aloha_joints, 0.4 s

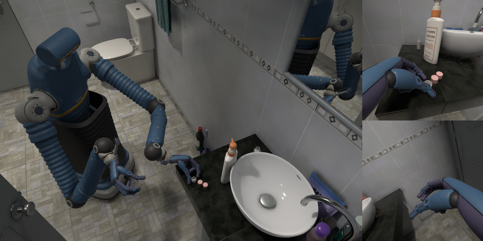R joints 41 21 -2 132 -18 -94 103, 745 -399 908, 94 8 -34, 9 -100 0, 42, tips 15 13 144, 23 70 142, 7 70 142, -9 32 71. L joints 76 -1 -63 81 -6 -93 126, 923 -220 768, 65 -37 -66, -57 -82 -11, 23, tips 16 -14 144, 15 -68 142, 6 -36 80, -9 -31 71. Torso joints 157. Camera 1136 -853 1867, -27 64 -72, 94 35 -3
[1.334, -0.020, -1.097, 1.422, -0.098, -1.615, 2.202, 0.19, 0.016, -0.014, 0.144, 0.015, -0.068, 0.142, 0.006, -0.036, 0.080, -0.009, -0.031, 0.071, 0.711, 0.364, -0.030, 2.313, -0.308, -1.641, 1.804, 0.36, 0.015, 0.013, 0.144, 0.023, 0.070, 0.142, 0.007, 0.070, 0.142, -0.009, 0.032, 0.071, 0.157]

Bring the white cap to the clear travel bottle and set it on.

[1.341, -0.018, -1.108, 1.412, -0.087, -1.608, 2.213, 0.15, 0.015, -0.019, 0.144, 0.015, -0.064, 0.142, 0.006, -0.034, 0.080, -0.009, -0.031, 0.071, 0.710, 0.364, -0.030, 2.312, -0.308, -1.640, 1.805, 0.36, 0.015, 0.013, 0.144, 0.023, 0.070, 0.142, 0.007, 0.070, 0.142, -0.009, 0.031, 0.071, 0.157]
